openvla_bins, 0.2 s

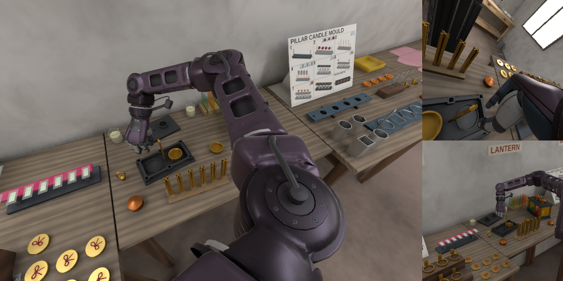R -207 31 602, 0 65 76, -21 75 -63, 16, tips 13 10 104, 14 40 105, 5 37 63, -8 34 56, -18 33 50. Base. Head -56 50. Camera 587, 0 -64 -77

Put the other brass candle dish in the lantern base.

128 146 149 128 128 128 28 128 133 128 128 128 128 128 128 128 128 128 128 128 128 128 128 128 128 128 128
